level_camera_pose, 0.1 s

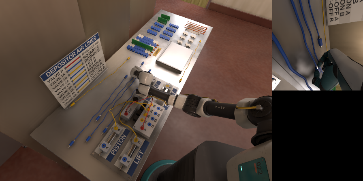R 75 836 738, 33 74 58, -87 0 49, 3, tips 18 33 107, 18 58 108, 7 44 70, -10 40 62, -21 39 56. Base. Camera 1688, 6 81 58, 100 -7 0
R519709434533574558413500549003t500500500i500500500m500500500r500500500l500500500 B500500500

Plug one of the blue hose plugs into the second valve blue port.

R519705435533574558413500549000t501509496i502490494m500500497r500500497l500500499
